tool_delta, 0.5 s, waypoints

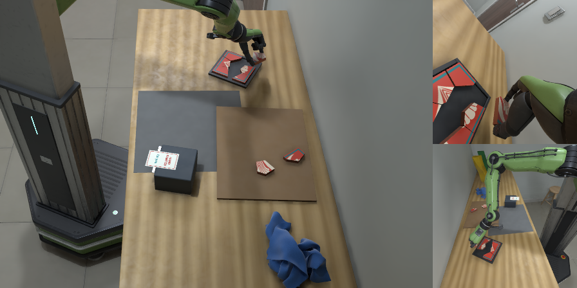R 210 1150 1375, 45 87 -21, 50 -5 86, 36, tips 15 11 125, 15 80 126, 6 44 68, -10 41 61. Base. Camera 1231, 4 77 64, 100 -6 0

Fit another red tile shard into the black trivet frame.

R565445495505506489485t500504500i500496500m500500501r500500500 B500500500
